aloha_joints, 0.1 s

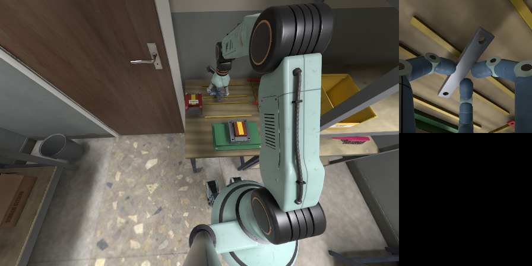R joints -2 38 85 0 48 86, 551 23 884, 0 0 -100, 11 -99 0, 20, tips 0 -22 133, 13 9 131, -13 9 131. Torso joints 265. Base. Camera 33 202 1492, 42 -6 -91, -13 -99 0
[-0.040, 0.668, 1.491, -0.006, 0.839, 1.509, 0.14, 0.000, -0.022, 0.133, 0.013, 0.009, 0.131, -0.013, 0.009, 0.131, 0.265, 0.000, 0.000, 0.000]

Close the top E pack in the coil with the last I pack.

[-0.020, 0.648, 1.572, -0.002, 0.778, 1.613, 0.03, 0.000, -0.019, 0.131, 0.012, 0.007, 0.130, -0.012, 0.007, 0.130, 0.265, 0.000, 0.000, 0.000]
